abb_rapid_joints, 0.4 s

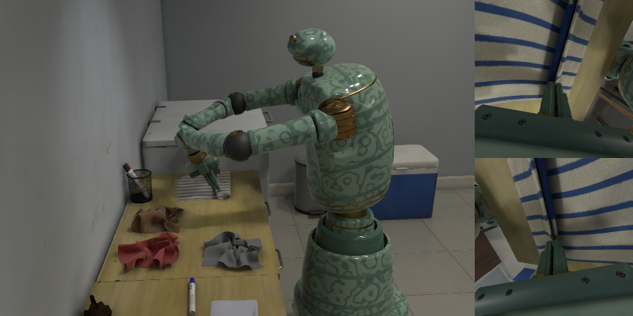R joints 92 26 -86 82 143 -125 12, 498 -128 782, -43 0 -90, 90 -1 -43, 2. L joints 95 10 -91 69 144 -119 9, 504 33 781, -43 0 -90, -90 1 43, 2. Torso joints 187. Base. Camera 491 1752 1482, -4 -94 -33, -100 5 -3
T_ROB_R: MoveAbsJ [91.9,25.5,-86.0,81.8,142.8,-125.0,12.2], vmax, fine, tool0;
T_ROB_R: g_MoveTo 2.2;
T_ROB_L: MoveAbsJ [95.3,9.9,-91.2,69.1,143.5,-118.8,9.3], vmax, fine, tool0;
T_ROB_L: g_MoveTo 2.3;
Set_torso [187.5];
Set_base [0.0,0.0,0.0];

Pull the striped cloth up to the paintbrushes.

T_ROB_R: MoveAbsJ [92.1,25.6,-86.0,81.9,142.9,-125.0,12.3], vmax, fine, tool0;
T_ROB_R: g_MoveTo 22.2;
T_ROB_L: MoveAbsJ [95.5,10.0,-91.2,69.2,143.6,-118.9,9.4], vmax, fine, tool0;
T_ROB_L: g_MoveTo 22.3;
